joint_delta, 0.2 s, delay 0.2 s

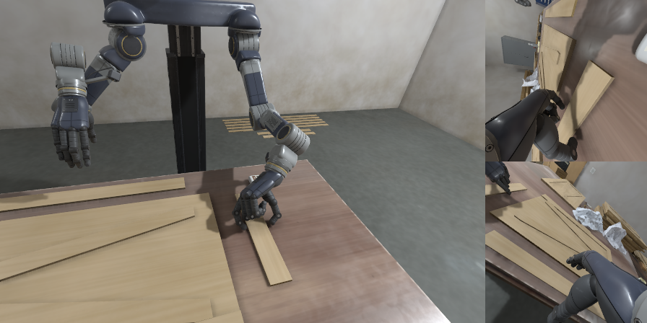R joints 70 49 -56 118 45 -97 16, 446 -313 117, 0 0 -100, 100 0 0, 96, tips 15 -12 123, 21 106 124, 4 106 125, -13 107 122, -28 104 102. L joints 5 51 -13 49 48 -65 -103, 705 86 10, 60 0 -80, 0 100 0, 40, tips 14 -9 115, 15 -84 116, 6 -44 74, -10 -40 66, -22 -39 60. Torso joints 481. Camera 1094 -105 490, -78 27 -56, 28 96 7

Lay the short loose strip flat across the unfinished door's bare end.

L497503502479505513486489t501493492i501508491m500500500r500500499l501500500
